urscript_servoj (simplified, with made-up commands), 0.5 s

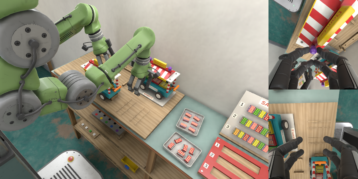R joints 4 -28 84 53 126 141 -60, 463 -221 168, 0 1 -100, -100 -3 0, 51, tips 19 -33 146, 18 33 147, -18 34 147, -18 -33 147. L joints -30 -31 84 65 54 -124 -72, 436 -57 221, 18 -31 -94, 85 52 -1, 13, tips 18 14 146, 18 -15 146, -18 -5 146, -18 7 146. Torso joints 797. Base. Camera -24 -585 732, 56 46 -69, 66 -75 4
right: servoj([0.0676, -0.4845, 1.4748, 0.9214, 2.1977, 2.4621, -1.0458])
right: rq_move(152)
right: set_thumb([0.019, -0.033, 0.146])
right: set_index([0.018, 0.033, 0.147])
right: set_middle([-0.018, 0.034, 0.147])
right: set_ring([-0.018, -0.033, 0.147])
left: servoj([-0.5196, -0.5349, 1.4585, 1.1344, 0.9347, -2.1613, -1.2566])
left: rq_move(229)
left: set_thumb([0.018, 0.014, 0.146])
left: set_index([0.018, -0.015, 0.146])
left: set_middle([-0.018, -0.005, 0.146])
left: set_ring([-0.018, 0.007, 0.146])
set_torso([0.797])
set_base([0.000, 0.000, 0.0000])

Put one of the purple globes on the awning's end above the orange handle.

right: servoj([0.0678, -0.4850, 1.4747, 0.9222, 2.1981, 2.4617, -1.0457])
right: rq_move(153)
right: set_middle([-0.018, 0.033, 0.147])
left: servoj([-0.5196, -0.5324, 1.4289, 1.1513, 0.9227, -2.1430, -1.2695])
left: rq_move(254)
left: set_thumb([0.018, 0.007, 0.143])
left: set_index([0.018, -0.004, 0.142])
left: set_middle([-0.018, 0.007, 0.140])
left: set_ring([-0.018, -0.004, 0.141])
set_base([0.000, 0.000, 0.0001])
